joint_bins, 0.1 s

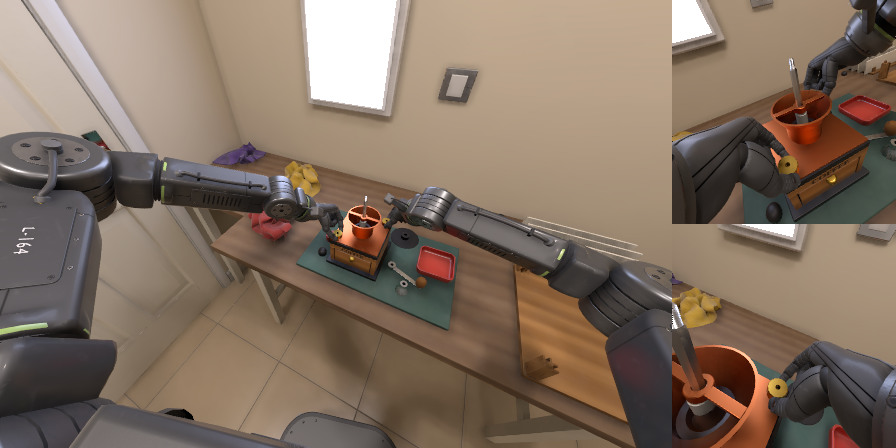R joints 75 34 -83 97 43 -60 93, 610 -50 130, 10 43 -90, 98 -22 0, 11, tips 12 23 104, 13 55 105, 5 36 60, -8 34 53, -18 33 48. L joints 106 42 -126 105 81 -21 59, 541 82 129, -15 -41 -90, -94 33 0, 11, tips 12 -23 104, 13 -54 105, 6 -37 60, -8 -34 53, -18 -33 49. Torso joints 699. Base. Camera 135 14 572, 70 13 -70, 18 -98 0

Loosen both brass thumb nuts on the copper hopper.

131 129 127 116 163 145 77 0 128 127 128 128 129 129 128 128 128 128 128 127 128 128 127 118 129 142 139 92 96 179 0 128 128 128 128 128 128 128 128 127 128 128 128 128 128 128 128 128 128 128
